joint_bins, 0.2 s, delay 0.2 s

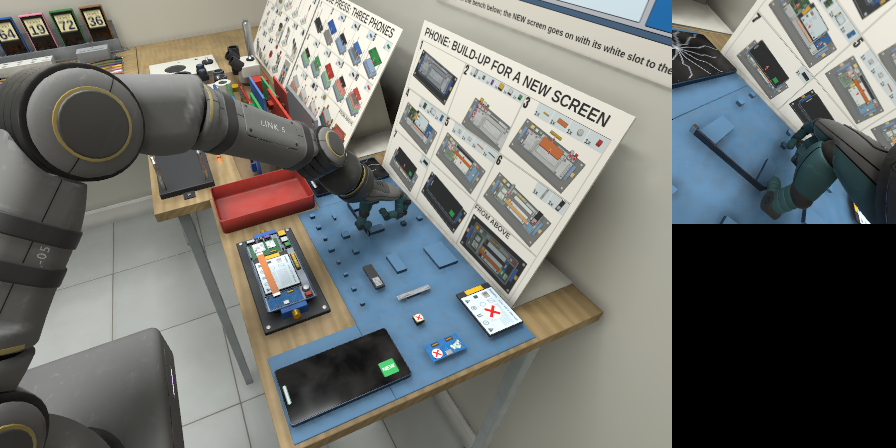R joints -45 44 -18 85 -29 23 63, 570 256 16, 4 0 -100, 100 -5 4, 28, tips 13 11 90, 13 68 92, 5 36 62. Torso joints 477. Base. Camera 302 -228 508, 26 70 -66, 92 -38 -5

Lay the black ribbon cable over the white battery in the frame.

121 127 128 129 129 133 133 89 128 128 128 128 128 128 128 128 128 128 128 128 128
